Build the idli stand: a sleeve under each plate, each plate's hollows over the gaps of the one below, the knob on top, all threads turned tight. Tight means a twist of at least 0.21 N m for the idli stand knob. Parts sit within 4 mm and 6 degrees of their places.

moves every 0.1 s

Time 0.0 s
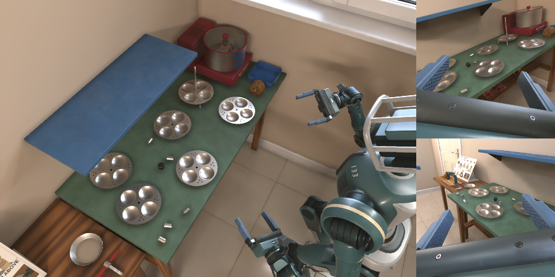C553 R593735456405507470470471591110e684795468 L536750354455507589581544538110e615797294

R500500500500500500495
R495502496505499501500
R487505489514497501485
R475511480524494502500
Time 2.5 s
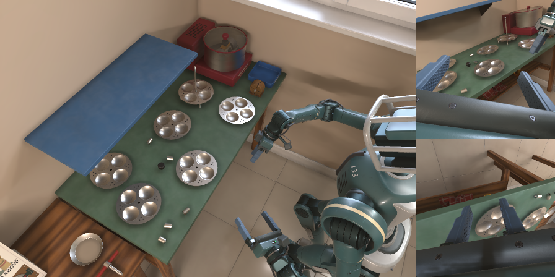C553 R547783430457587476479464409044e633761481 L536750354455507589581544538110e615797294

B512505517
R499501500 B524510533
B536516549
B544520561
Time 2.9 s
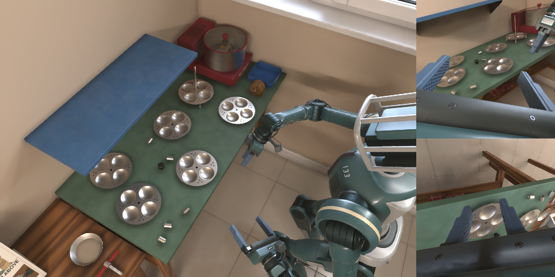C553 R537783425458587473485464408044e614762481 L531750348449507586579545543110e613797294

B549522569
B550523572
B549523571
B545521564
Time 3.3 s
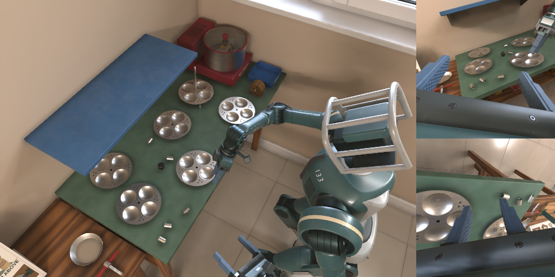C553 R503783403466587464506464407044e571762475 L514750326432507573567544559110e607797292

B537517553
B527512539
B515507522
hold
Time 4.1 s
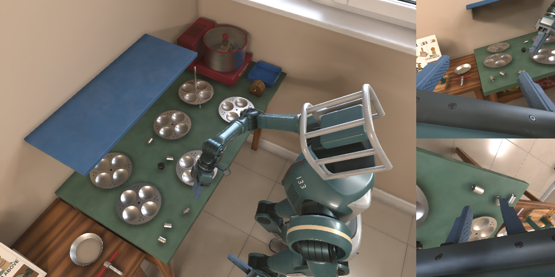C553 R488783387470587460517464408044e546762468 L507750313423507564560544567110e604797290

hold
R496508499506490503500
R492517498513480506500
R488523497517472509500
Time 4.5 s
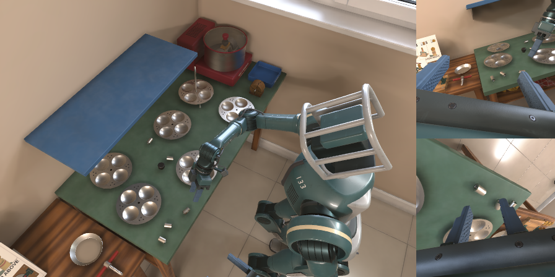C553 R486788387472590465536476410044e544760466 L507750313423507564560544567110e604797290

R486525498517468511500
R486524498514470511500
R488519498510476510500
R493511498505486506500
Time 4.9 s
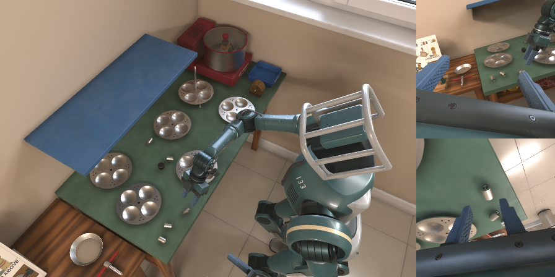C553 R481796386472591471568497427044e541758462 L507750313423507564560544567110e604797290

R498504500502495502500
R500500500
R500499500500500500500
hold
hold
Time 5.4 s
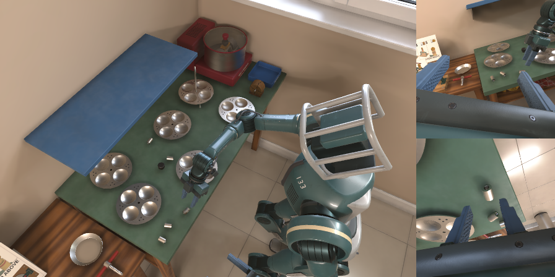C553 R480797386472591471571500430044e541758462 L507750313423507564560544567110e604797290

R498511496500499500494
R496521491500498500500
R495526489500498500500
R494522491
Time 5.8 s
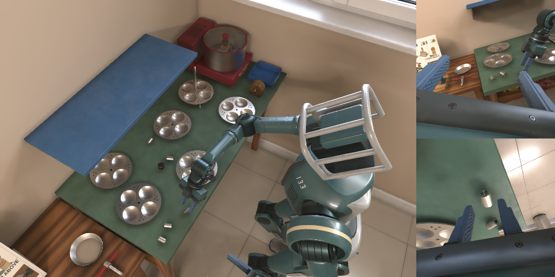C553 R478805382472591470573500432038e541760459 L507750313423507564560544567110e604797290

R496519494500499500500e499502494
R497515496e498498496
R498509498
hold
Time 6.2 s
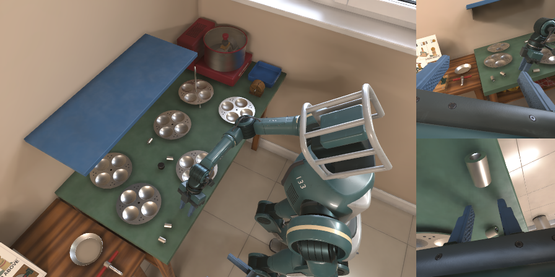C553 R477810381473591470574500432038e540760457 L507750313423507564560544567110e604797290

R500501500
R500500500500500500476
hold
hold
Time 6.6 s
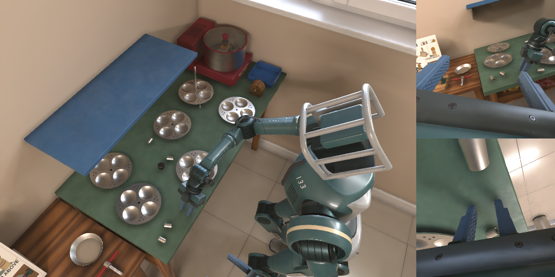C553 R477810381473591470574500432025e540761457 L507750313423507564560544567110e604797290

hold
hold
hold
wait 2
R503486503500500500517
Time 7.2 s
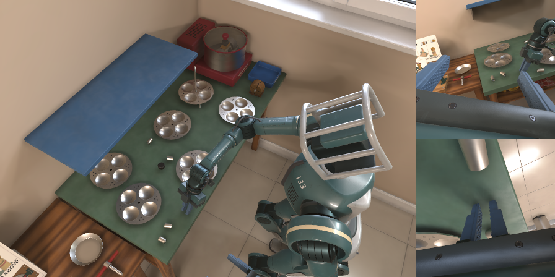C553 R477810381473591470574500432014e540761457 L507750313423507564560544567110e604797290

R506471506500501500530
R508464508498503497500
R508468507496507493500
R506477505493516485500
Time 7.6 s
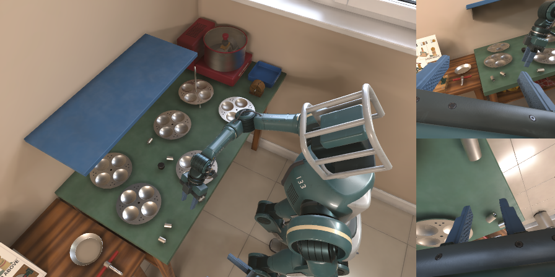C553 R480796384476592469568493427044e540755461 L507750313423507564560544567110e604797290

R506486503490525477500
R506493502490529473500
R505495502492530473500
R504496502494531473500
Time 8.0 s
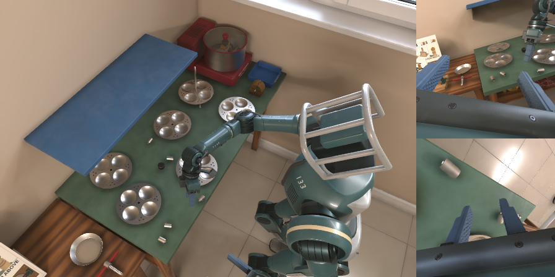C553 R483793385497593462524464410044e539755458 L507750313423507564560544567110e604797290

R504497502495531472500
R504498503497531472500
R504498503500531472500
R503498503502531472500
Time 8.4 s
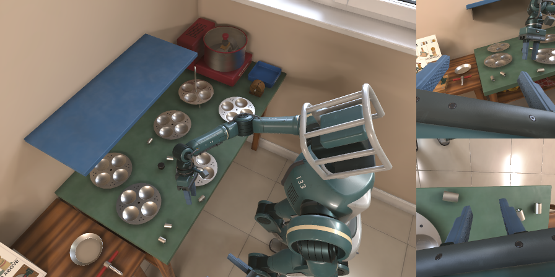C553 R485792386515589458467464413044e537754454 L507750313423507564560544567110e604797290

R503498503504531473500
R502498503506531473500
R502498503507531473500
R502499503509531473500
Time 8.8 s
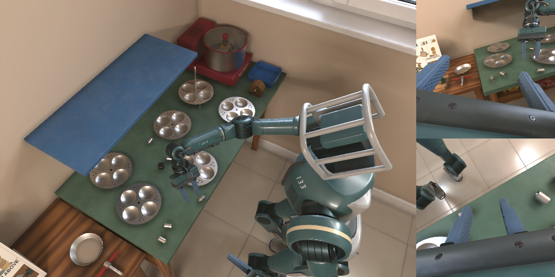C553 R485791387528585456427489432044e535752450 L507750313423507564560544567110e604797290

R502499503511531474500
R502499504512531475500
R502500504513531475500
R501501504515531476500
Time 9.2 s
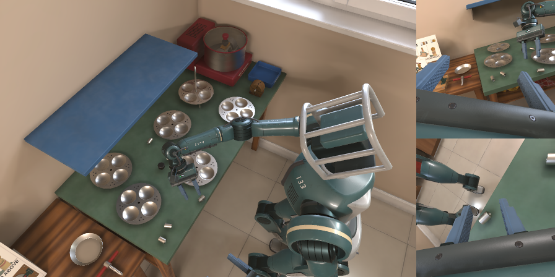C553 R486791389538581455408528473044e534750446 L507750313423507564560544567110e604797290

R501500503516531477500
R500500503517531478500
R500501504518531478500
R500501504518531479500
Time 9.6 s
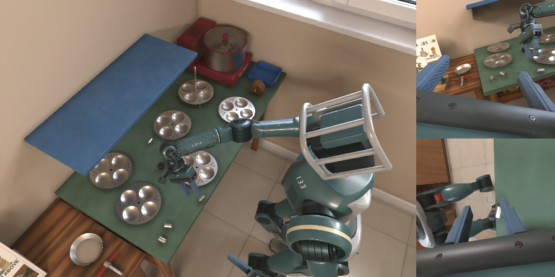C553 R486791390544579456421557524044e533748442 L507750313423507564560544567110e604797290

R500501504519531481500e500501497
R500502504520532482500
R500502503520533482500
R499502504520534483500
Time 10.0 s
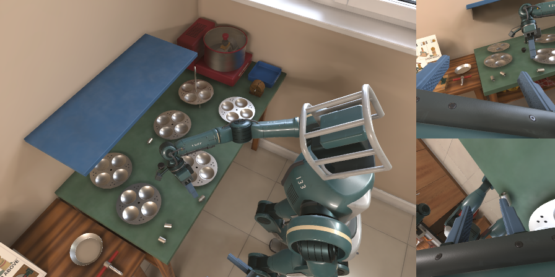C553 R486792392544580459465558574044e533748441 L507750313423507564560544567110e604797290

R498502505520534485500
R498503505521534486500
R499504505520534487500
R499504504520535488500
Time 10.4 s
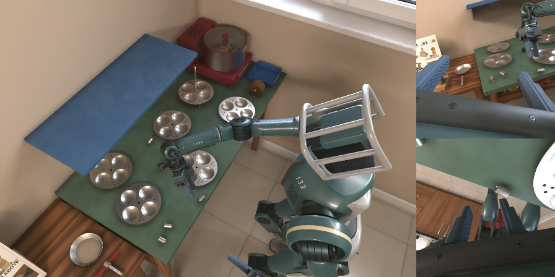C553 R486793394540583462509538592044e533748444 L507750313423507564560544567110e604797290

R498505505519536490500
R498505505519536491500
R498506506517536493500
R498507505514531495500
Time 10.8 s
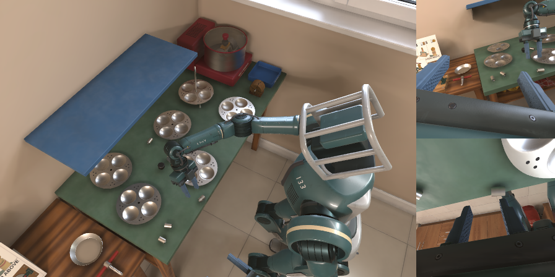C553 R485796396530590467563507577044e535749450 L507750313423507564560544567110e604797290

R499507506511525496500
R499503503506514498500
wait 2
R500500500500500500500
hold
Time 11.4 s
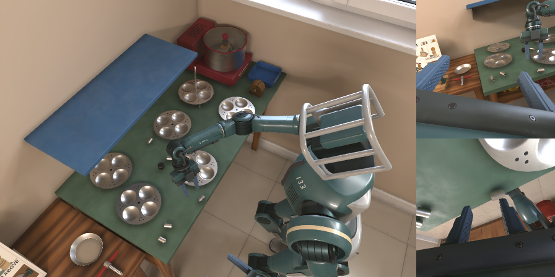C553 R485797397526591469576500565044e536750453 L507750313423507564560544567110e604797290

R500500500500498501500
R500500501501490505500
R501500502502481510500
R503500502502471514500e501499504
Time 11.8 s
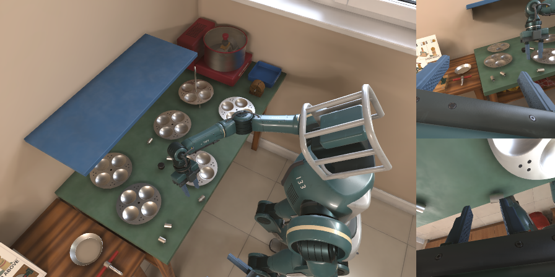C553 R485797398523594475562506578044e535749453 L507750313423507564560544567110e604797290

R504499503503464516500
R504499503503460516500
R504498503504458516500
R505499503504458514500
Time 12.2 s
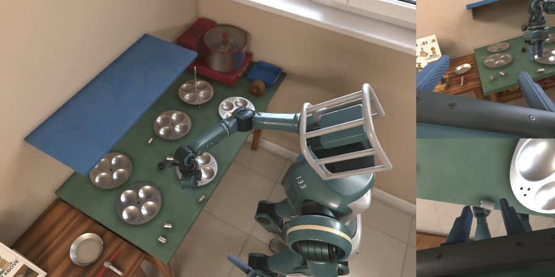C553 R486796399511599490506509599044e536748456 L507750313423507564560544567110e604797290

R504498503505458512500
R504498502505458510500
R504499502505458509500
R504499503505457508500
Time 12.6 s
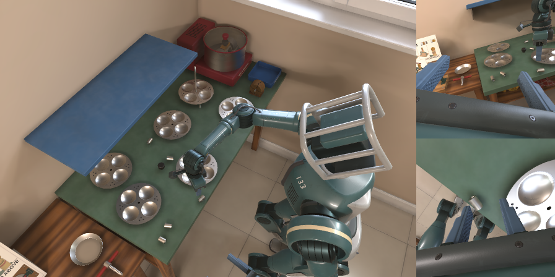C553 R488796400500600500447500585044e536745459 L507750313423507564560544567110e604797290

R503499502506457508500
R503499501506457507500
R504499501506457505500
R503499501507457504500
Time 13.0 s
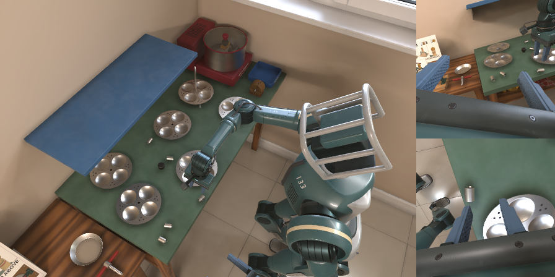C553 R489795401489599506408488538044e537742462 L507750313423507564560544567110e604797290

R503500500507457504500
R503500500507457503500
R503499501507456503500
R503500500507456503500
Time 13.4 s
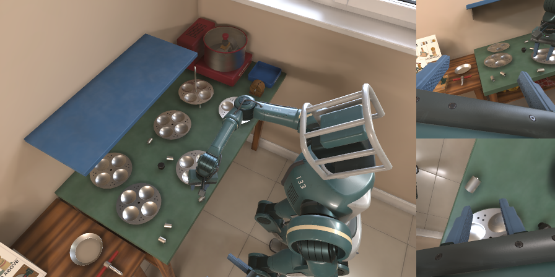C553 R491795401481598506405483475044e537739464 L507750313423507564560544567110e604797290

R503500499506457502500
R503500500506457502500
R502500499506456503500
R503501499506456503500
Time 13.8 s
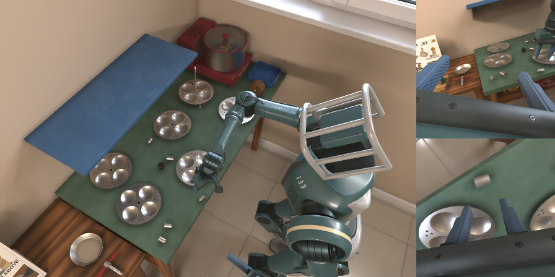C553 R492795401476597502433485428044e539737468 L507750313423507564560544567110e604797290

R503501499506457503500
R503500498505457504500
R503501498505456505500
R504501498504456506500
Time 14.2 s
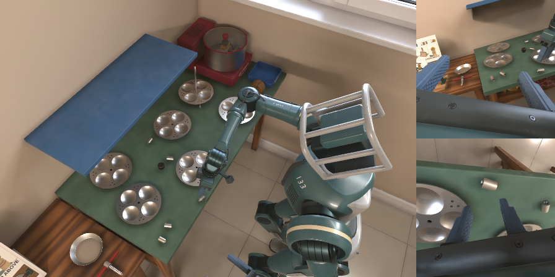C553 R493796400472596493489490401044e541735472 L507750313423507564560544567110e604797290

R504501498503457507500
R504501497502457508500
R504502497502458509500
R504502497501463509500
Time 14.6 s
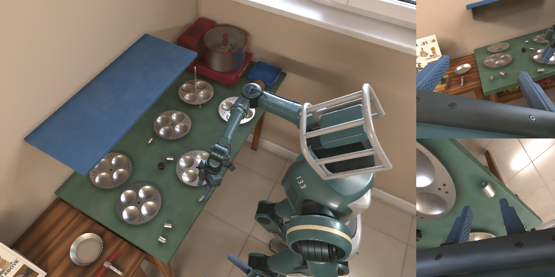C553 R495796399471593479549496413044e545736478 L507750313423507564560544567110e604797290

R504502498500471508500
R503501498500484505500
R501500500500494502500
hold
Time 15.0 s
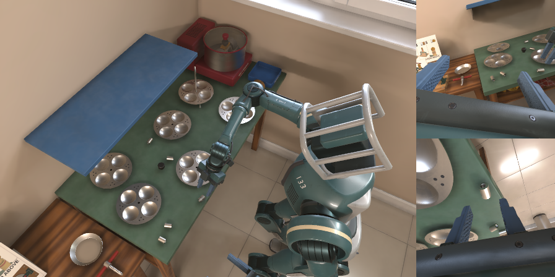C553 R496797398471591471571500430044e547737481 L507750313423507564560544567110e604797290

hold
R498511497500500500494
R496522495500499500500
R495527494500498500500
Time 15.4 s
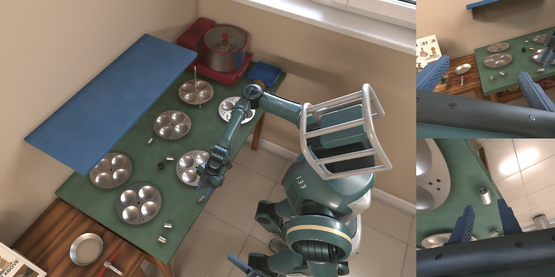C553 R495803397472591470572500431038e547739480 L507750313423507564560544567110e604797290

R495524495500498500500
R496520496
R497515497
R498509499
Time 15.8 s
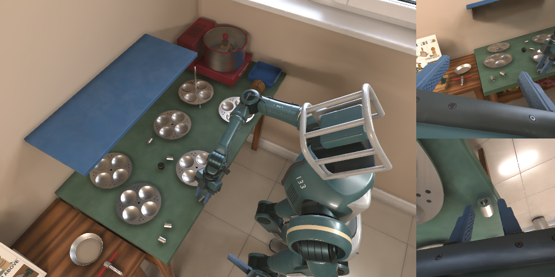C553 R493810395472591470573500432038e545744477 L507750313423507564560544567110e604797290

R499504500
hold
hold
R500500500500500500476
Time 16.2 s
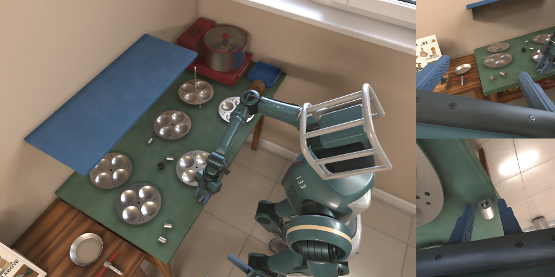C553 R493811395472591470573500432037e545744477 L507750313423507564560544567110e604797290

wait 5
R500500500500500500493
R500500500500500500504
hold
hold
hold
hold
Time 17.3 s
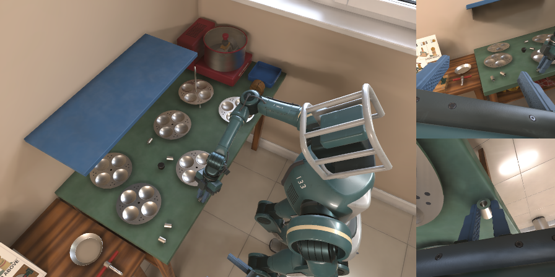C553 R493811395472591470573500432019e545744477 L507750313423507564560544567110e604797290

R500485500
R500472500498503499500
R499471502489513498500
R498481507480524497500
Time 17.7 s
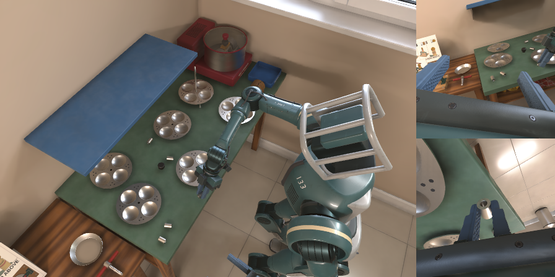C553 R493802396470589465564491424019e547741479 L507750313423507564560544567110e604797290

R497483515474529497500
R497480522472530497500
R496476530472529498500
R495474536471528499500
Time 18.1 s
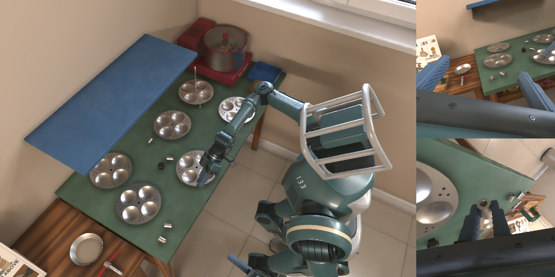C553 R491793406454572448527456414019e561747493 L507750313423507564560544567110e604797290

R494472542470527499500
R494470547470527499500
R494468552470527500500
R494468555469526500500
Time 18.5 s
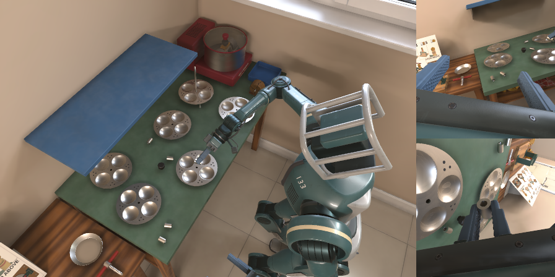C553 R489782423435552444499426433019e582749504 L507750313423507564560544567110e604797290

R493468559468525500500
R493468562468525500500
R493469565469525500500
R494470565469524500500
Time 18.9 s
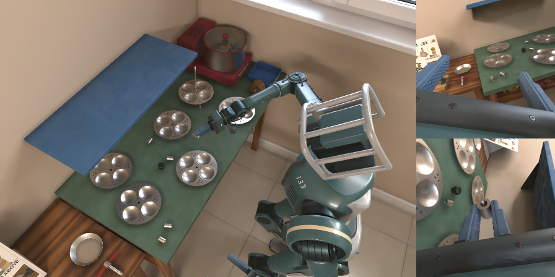C553 R486767452414525455480403483019e600747509 L507750313423507564560544567110e604797290

R493472566469523500500
R493474566468523499500
R493476567468523498500
R494477568468523498500
